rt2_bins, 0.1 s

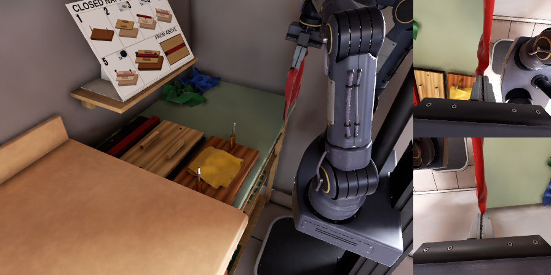R 279 -350 322, 10 -7 -99, 99 1 10, 2. L 282 -118 322, 10 -1 -99, -99 1 -10, 2. Base. Camera 161 797 680, 35 -71 -61, -89 -45 1

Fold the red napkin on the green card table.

0 122 128 122 128 131 127 244 122 128 122 128 131 129 255 128 128 128
